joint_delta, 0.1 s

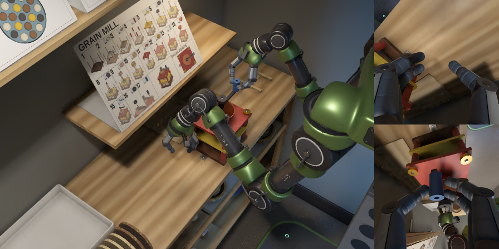R joints -2 8 133 14 -94 -149, 505 -113 246, 9 50 -86, -98 18 0, 24, tips 0 -21 145, 12 22 146, -12 19 146. L joints -12 12 113 -34 -99 -134, 538 187 142, 0 0 -100, 68 73 0, 41, tips 0 30 146, 12 -28 146, -12 -28 147. Torso joints 639. Base. Camera -57 991 1427, 38 -53 -76, -81 -59 1

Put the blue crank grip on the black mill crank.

R500500500500500500507t500495500i500501500m500504500 L500500500500500500499t500500500i500500500m500500500 B500500500
